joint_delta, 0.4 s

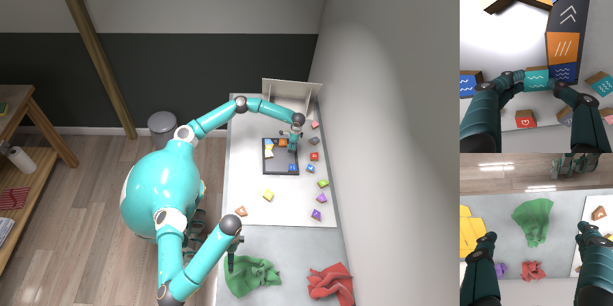R joints 155 106 -88 118 126 -115 -39, 333 -340 260, 0 0 -100, 0 100 0, 126, tips 0 -75 146, 12 74 147, -12 74 147. L joints 124 62 -102 60 -70 84 101, 646 327 58, 1 5 -100, 17 98 5, 34, tips 0 25 145, 12 -24 146, -12 -26 146. Torso joints 390. Base. Camera 368 -735 1412, -4 60 -80, 100 4 -2

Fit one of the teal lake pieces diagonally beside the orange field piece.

R499499499501500501501500t500500500 L545470419600391471631485t500482494i500515496m500516496 B500500500
